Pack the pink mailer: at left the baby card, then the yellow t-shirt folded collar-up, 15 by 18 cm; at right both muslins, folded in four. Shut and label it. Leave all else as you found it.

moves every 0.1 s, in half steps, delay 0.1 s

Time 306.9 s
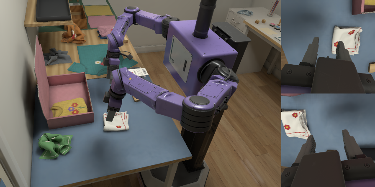C539 R475690500492596474468523592064e494637596 L480685430475597505499494600042e556618370

R513502442510502498500 L493484434510510510500e559528470
R513504436510502498500 L491486436510510510500
R517508425510502498500 L488488439510512508500
R520514416512504498500e454500397 L486490440510512508500
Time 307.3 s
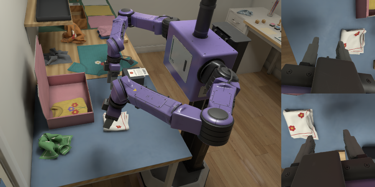C539 R477690490493598479469518594067e486636583 L479682419469594514507488599042e567622365

R523518405514504497500e458506376 L481488439510514508500
R524522399515506495500 L481490439510514508500
R525524395515506495500 L481490439508516509500
R525526395515506495503e488500364 L480492443508516509500
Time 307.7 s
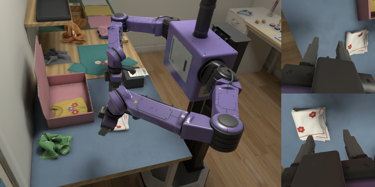C539 R481694473495599488473510596067e479636560 L475680408466591522516482597042e572624363

R524524399513506495500e500504369 L481492449507514507500
R524524407513506495500e510504378 L482492453506512507500
R520520418512506498500e517506392 L484492460505510505500
R518518429510504498500 L487494466503510505500
